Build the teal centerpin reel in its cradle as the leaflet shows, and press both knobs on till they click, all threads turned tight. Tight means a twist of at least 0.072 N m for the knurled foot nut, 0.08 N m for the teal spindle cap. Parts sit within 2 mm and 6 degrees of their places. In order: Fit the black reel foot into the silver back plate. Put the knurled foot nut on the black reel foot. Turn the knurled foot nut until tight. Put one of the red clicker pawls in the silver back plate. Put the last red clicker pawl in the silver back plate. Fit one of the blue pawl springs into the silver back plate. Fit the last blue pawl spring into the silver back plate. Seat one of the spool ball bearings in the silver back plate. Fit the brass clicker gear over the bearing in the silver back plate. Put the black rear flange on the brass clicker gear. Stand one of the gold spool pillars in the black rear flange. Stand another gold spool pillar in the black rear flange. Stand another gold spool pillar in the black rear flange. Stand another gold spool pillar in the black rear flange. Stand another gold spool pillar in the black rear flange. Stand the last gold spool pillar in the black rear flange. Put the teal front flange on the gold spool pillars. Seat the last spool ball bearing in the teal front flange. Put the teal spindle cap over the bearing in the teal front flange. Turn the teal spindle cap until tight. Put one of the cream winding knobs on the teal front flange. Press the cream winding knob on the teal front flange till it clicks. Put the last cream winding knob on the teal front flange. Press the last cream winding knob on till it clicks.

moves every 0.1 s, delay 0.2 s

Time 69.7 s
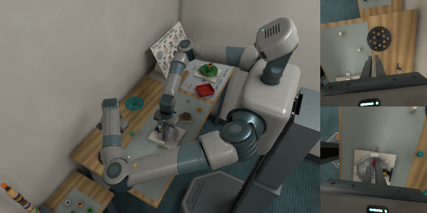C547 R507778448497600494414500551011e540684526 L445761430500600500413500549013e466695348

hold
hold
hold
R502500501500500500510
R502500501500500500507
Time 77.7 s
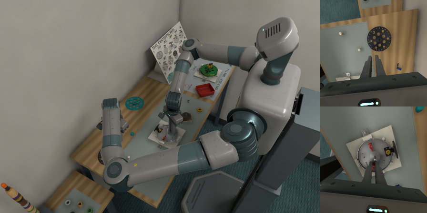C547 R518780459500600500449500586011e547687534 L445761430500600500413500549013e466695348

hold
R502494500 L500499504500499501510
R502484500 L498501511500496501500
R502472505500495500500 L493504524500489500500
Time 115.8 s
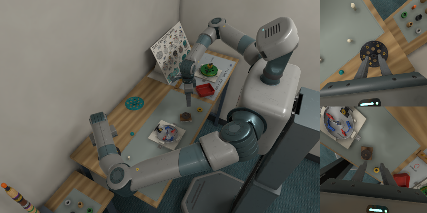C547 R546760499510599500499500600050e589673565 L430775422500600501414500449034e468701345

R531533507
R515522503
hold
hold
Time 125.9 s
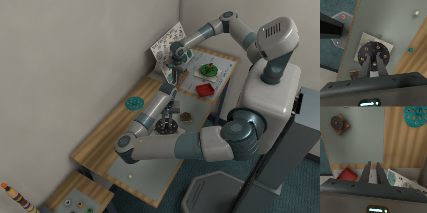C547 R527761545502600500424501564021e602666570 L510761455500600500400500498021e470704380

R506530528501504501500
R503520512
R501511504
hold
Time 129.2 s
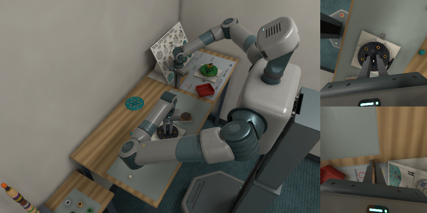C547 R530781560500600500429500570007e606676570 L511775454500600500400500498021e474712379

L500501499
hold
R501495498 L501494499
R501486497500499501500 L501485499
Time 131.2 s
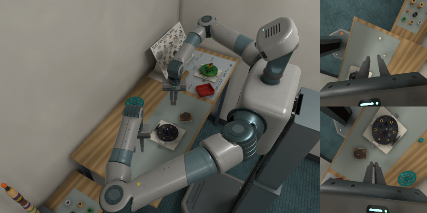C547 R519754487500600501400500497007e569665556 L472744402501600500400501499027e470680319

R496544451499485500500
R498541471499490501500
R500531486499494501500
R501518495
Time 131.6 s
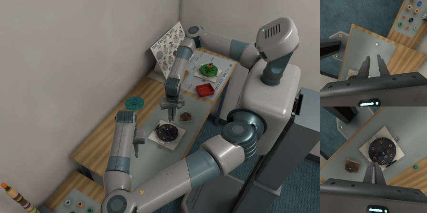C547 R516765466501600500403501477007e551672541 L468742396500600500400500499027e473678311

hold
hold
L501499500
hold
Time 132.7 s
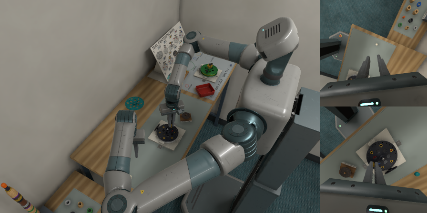C547 R516772464500600500404500473007e549678538 L468742396500600500400500499027e473678311

hold
hold
hold
R502502500
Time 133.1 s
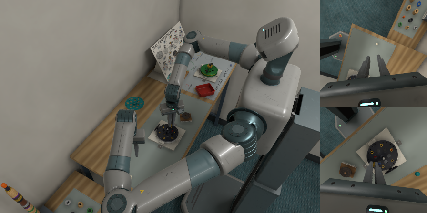C547 R516772464500600500404500473007e549678538 L468742396500600500400500499027e473678312

R503505500
R503507500
R502508500
R502506500
hold
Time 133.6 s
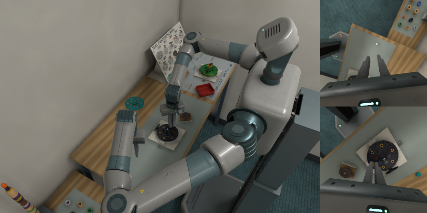C547 R517773464500600500404500473007e549679538 L468742396500600500400500499027e473678312

hold
R501500500
hold
hold
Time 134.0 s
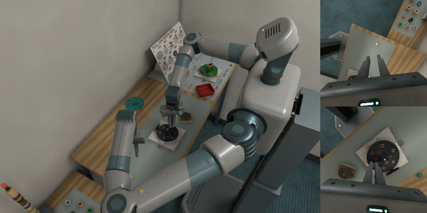C547 R517775464500600500404500473007e549680538 L468742396500600500400500499027e473678312

hold
R502499500500500500510
R502499500500500500507
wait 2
R501498500
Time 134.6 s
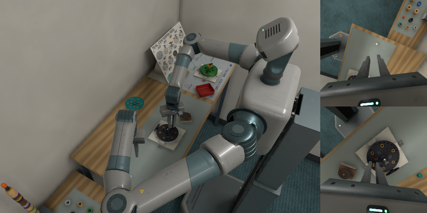C547 R517775464500600500404500473014e549680538 L468742396500600500400500499027e473678312

R501490500
R501478501
R502459507500502500500
R504446517500504500500
R508450539500509500500e529463533
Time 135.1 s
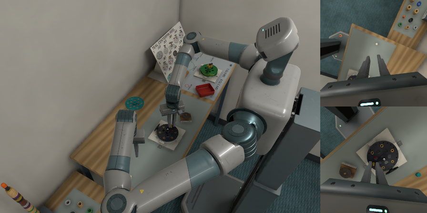C547 R517771464500600500404500473014e549679538 L468742396500600500400500499027e473678312

R512464563500514500506e547471544
R515481581500520500500e562479551
R517492590500524500500
R517500593500527500500
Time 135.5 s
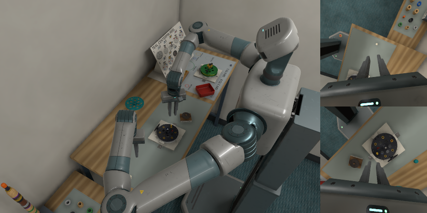C547 R519757477500600500401500483020e556668547 L468742396500600500400500499027e473678312

R517503593500529500500
R517506593501531500500
R517509593501532500500e566500526
R517511593501532500500
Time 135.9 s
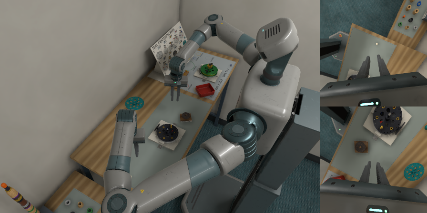C547 R524757505500600499401500512020e579666562 L468742396500600500400500499027e473678312

R517513593501531500500
R518515592501529500500
R517517591501527500500
R516519588501524500500e530507505
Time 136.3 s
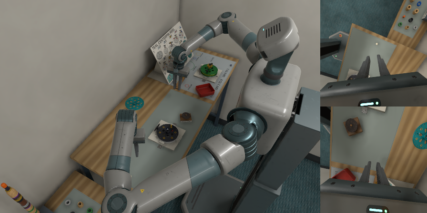C547 R529761534500600500411500545020e600666569 L468742396500600500400500499027e473678312

R515521581501520500500e521507503 L501499499
R512523561501515500500
R508523540501509500500
R504516520
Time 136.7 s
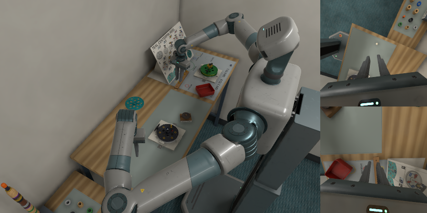C547 R533767561500600499425501566020e612668571 L468742396500600500400500499027e473677312

R502509509
hold
hold
hold
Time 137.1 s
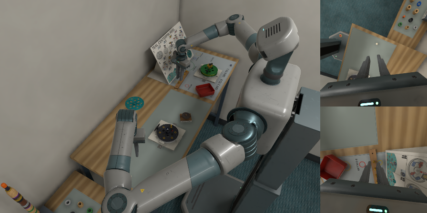C547 R535772569500600500429500570020e613671571 L468742396500600500400500499027e473678312

hold
hold
R501499498
R500499497
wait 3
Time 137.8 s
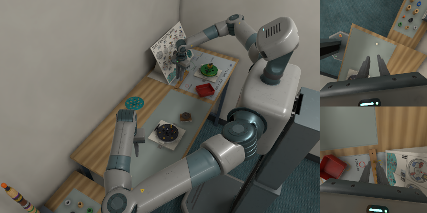C547 R535773568500600500429500570020e613671571 L468742396500600500400500499027e473678312

hold
R501504499
R500509499500501500500
R500515500
R500517500
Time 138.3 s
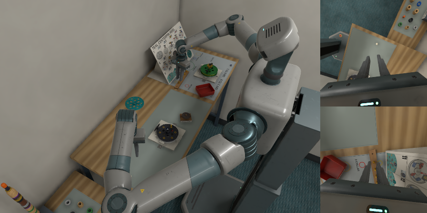C547 R535773568500600500429500570020e613671571 L468742396500600500400500499027e473678312

R501518500
R501516500
R501511499
R501506499500500501480
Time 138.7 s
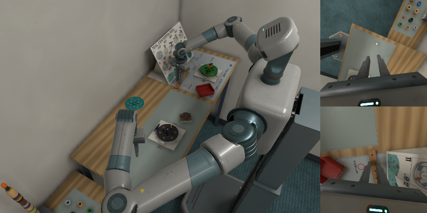C547 R534779568501600500429500571020e611674571 L468742396500600500400500499027e473678312

hold
hold
hold
R501499499
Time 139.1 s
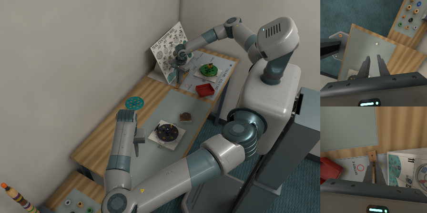C547 R534781568500600500429500571007e611675571 L468742396500600500400500499027e473678312

R501491498500499500500
R500482494500498500500
R496468480500495500500
R493460463500492500500e494481501
R488457444500489500500
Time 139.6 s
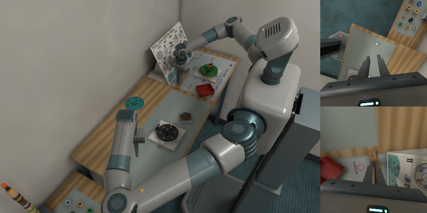C547 R534778567500600500428500570007e612674571 L468742396500600500400500499027e473678312

R485460431500486499500
R484465422500483499500
R482470418500481499500
R482474416499480500500e452491488
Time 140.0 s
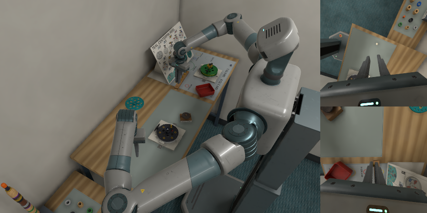C547 R530766551499600501421499561007e609669571 L468742396500600500400500499027e473678312

R482478415499479500500e447492485
R482481414499478500500e442492481
R483484414499477500500e438495476
R482487413500476500500e433496470
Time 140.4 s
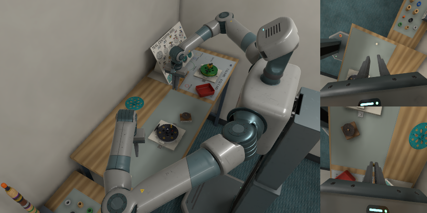C547 R524758525500600500409500542007e596666568 L468742396500600500400500499027e473678312

R482490413500476500500
R482493412500477500500
R482496412499477500500
R482500412499478500500e433506449
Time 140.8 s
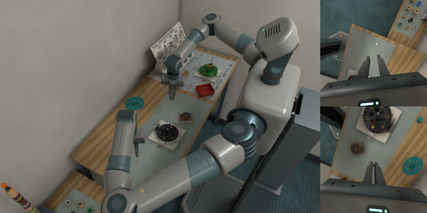C547 R517754498500600501402500518007e575664560 L468742396500600500400500499027e473678312

R482504413499479500500e435508443
R482511414499481500500e438511438
R483519417499482500500e444517436
R485531426499484501500e454527439
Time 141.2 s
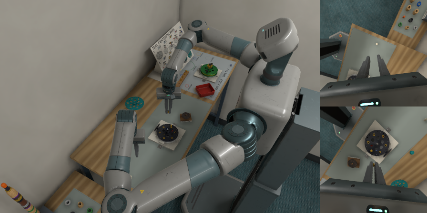C547 R511754471500600500400500494007e554665545 L468742396500600500400500499027e473678312

R488540439500487501500
R492541459500491501500
R497536477499494501500
R500523491
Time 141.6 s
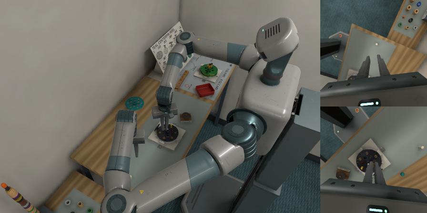C547 R506764448501600501403501478007e538672526 L468742396500600500400500499027e473678312

R501512497
hold
hold
hold
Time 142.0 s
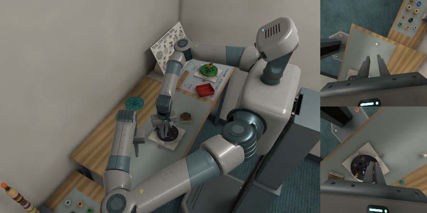C547 R505772445500600500403500474007e535679520 L468742396500600500400500499027e473678312

hold
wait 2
R502499502
hold
R502499502
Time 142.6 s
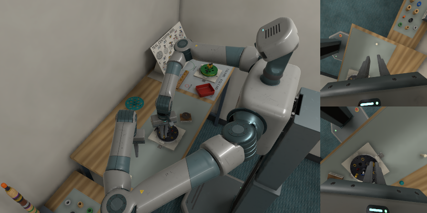C547 R505772444500600500403500474007e535679520 L468742396500600500400500499027e473678312

hold
hold
R501499501
hold
hold
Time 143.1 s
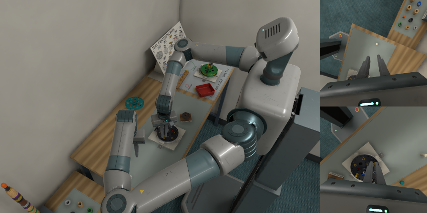C547 R505772445500600500403500474007e535679520 L468742396500600500400500499027e473678312

R502502500
R502505500
R503508499
R502508500
R502506500
hold
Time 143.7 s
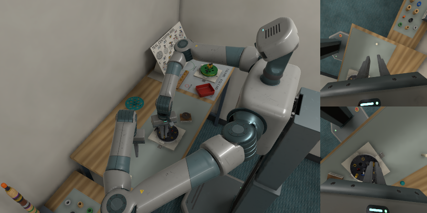C547 R505773445500600500403500474007e535680520 L468742396500600500400500499027e473678312

hold
hold
hold
R502499500500500500510
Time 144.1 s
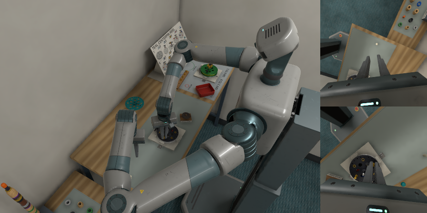C547 R505775445500600500403500474007e535681520 L468742396500600500400500499027e473678312

R502499500500500500507
hold
hold
R501494500
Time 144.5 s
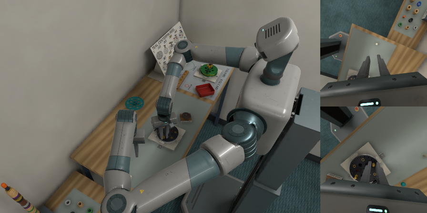C547 R505775445500600500403500474017e535681520 L468742396500600500400500499027e473678312

R501485500
R502469504
R504452510500502500500
R507447528500505500500
R514457551500509500500
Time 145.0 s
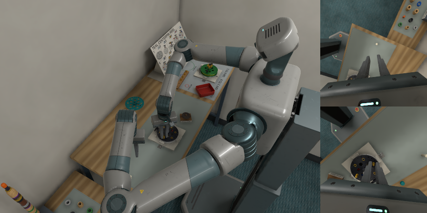C547 R506771445500600500403500474014e535679520 L468742396500600500400500499027e473678312

R519473573500513500506
R522485585500516500500e555483565
R524494590500518500500
R524498591500520500500
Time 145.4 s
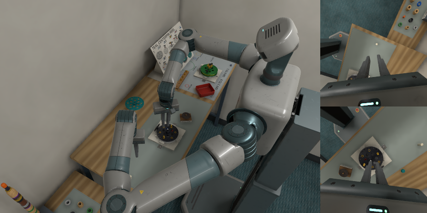C547 R508758457500600500402500481019e543669533 L468742396500600500400500499027e473678312

R524501591501522500500
R524503592501523500500
R524505592501524499500e572496543
R524507593500525499500e572497537
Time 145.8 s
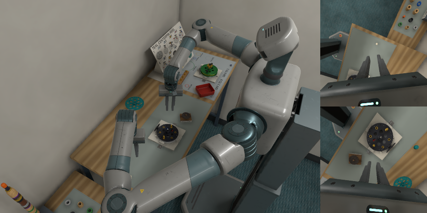C547 R515756485499600499400499502020e563666552 L468742396500600500400500499027e473677312

R524507592500525500500e569499530
R524508592501525500500e566500525
R524509592501525500500e560502519
R524510591501524500500e556502515
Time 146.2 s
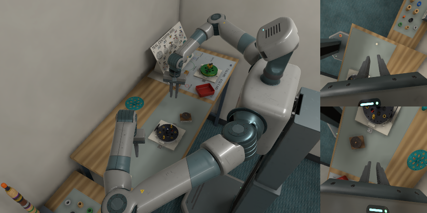C547 R522758514500600499404500528020e586666565 L468742396500600500400500499027e473678311

R524512591501522500500e550504511
R524513591501521500500e543504508
R523516589501519500500
R522518585501516500500
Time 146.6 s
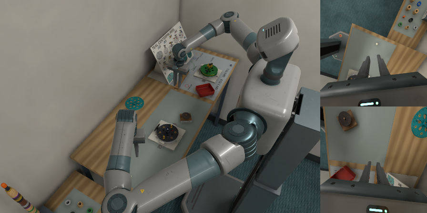C547 R530762542500600500415500552020e605666570 L468742396500600500400500499027e473678311

R519520572501513500500
R514521551
R509518530501505500500
R504511513
